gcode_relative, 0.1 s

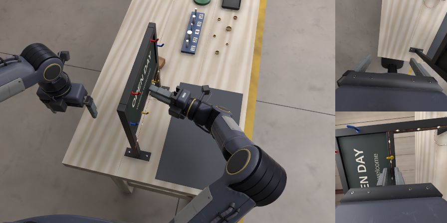R 565 -139 174, 34 94 0, 0 0 -100, 20. L 440 71 219, 0 0 -100, 0 -100 0, 110. Camera 104 -269 924, 46 9 -88, 15 -99 -2

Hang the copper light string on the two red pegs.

T1 G91 G1 X0.0 Y0.0 Z0.0 A0.1 B0.1 C0.0 S0.0
